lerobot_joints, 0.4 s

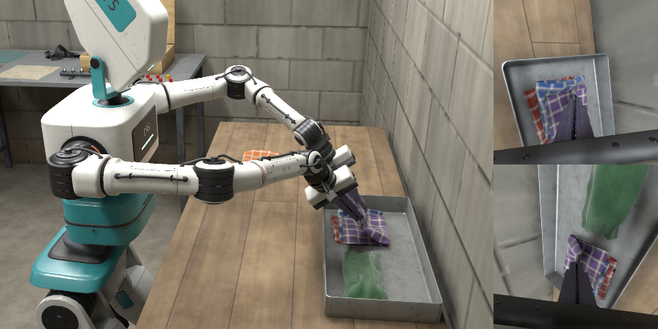R joints 90 2 -102 57 78 -41 -35, 691 97 95, 55 39 -74, -80 -1 -60, 3. L joints 99 29 -113 77 69 -51 -28, 701 189 84, 60 1 -80, 80 2 60, 4. Torso joints 333. Base. Camera 571 -1337 876, -12 91 -41, 99 13 0
{"right_j1.pos": 90.2, "right_j2.pos": 1.9, "right_j3.pos": -101.5, "right_j4.pos": 56.6, "right_j5.pos": 77.5, "right_j6.pos": -41.5, "right_j7.pos": -34.5, "right_grip.pos": 2, "left_j1.pos": 98.9, "left_j2.pos": 29.0, "left_j3.pos": -113.3, "left_j4.pos": 77.1, "left_j5.pos": 68.9, "left_j6.pos": -51.2, "left_j7.pos": -27.7, "left_grip.pos": 3, "t1.pos": 333.0, "forward.pos": 0.0, "left.pos": 0.0, "turn_left.pos": 0.0}

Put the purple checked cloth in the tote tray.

{"right_j1.pos": 88.9, "right_j2.pos": 1.7, "right_j3.pos": -101.6, "right_j4.pos": 56.2, "right_j5.pos": 82.0, "right_j6.pos": -43.6, "right_j7.pos": -36.8, "right_grip.pos": 4, "left_j1.pos": 97.7, "left_j2.pos": 28.5, "left_j3.pos": -112.6, "left_j4.pos": 75.7, "left_j5.pos": 74.0, "left_j6.pos": -53.7, "left_j7.pos": -31.7, "left_grip.pos": 4, "t1.pos": 332.6, "forward.pos": -0.1, "left.pos": 0.0, "turn_left.pos": 0.0}
